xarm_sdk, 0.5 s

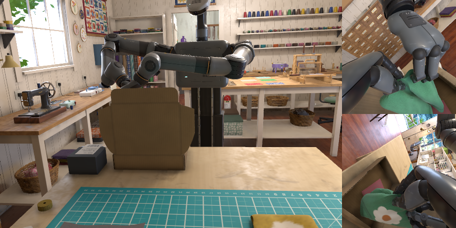R 467 -239 206, 49 8 -87, -16 99 1, 3, tips 16 32 125, 24 50 125, 6 53 126, -13 49 121. L 527 -240 226, 0 -5 -100, 1 100 -5, 0, tips 16 -37 125, 24 -53 126, 6 -52 126, -13 -47 121. Base. Camera 1529 218 470, -93 -26 -24, -26 97 -4
right.set_servo_cartesian([466.8, -238.8, 206.0, 179.6, 29.7, -170.9])
right.set_gripper_position(25)
right.move_thumb(15.9, 32.2, 124.7)
right.move_index(23.7, 50.0, 124.8)
right.move_middle(5.6, 53.0, 125.5)
right.move_ring(-12.7, 49.1, 121.3)
left.set_servo_cartesian([527.4, -240.5, 226.2, -177.2, 0.3, 179.2])
left.set_gripper_position(0)
left.move_thumb(16.1, -36.9, 124.5)
left.move_index(23.9, -52.6, 125.5)
left.move_middle(5.6, -52.4, 126.2)
left.move_ring(-12.6, -47.5, 120.7)
base.move(0.0, 0.0, 0.0)

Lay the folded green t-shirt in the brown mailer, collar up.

right.set_servo_cartesian([465.4, -240.3, 212.6, 179.7, 28.9, -171.3])
right.set_gripper_position(0)
right.move_thumb(18.8, 56.1, 116.8)
right.move_index(22.6, 36.5, 119.2)
right.move_middle(5.6, 46.0, 122.0)
right.move_ring(-12.1, 47.4, 120.5)
left.set_servo_cartesian([528.8, -240.3, 225.9, -177.0, 3.0, 179.7])
left.move_thumb(19.4, -59.8, 116.0)
left.move_index(22.8, -39.3, 120.2)
left.move_middle(5.6, -43.9, 121.8)
left.move_ring(-12.1, -47.6, 121.4)
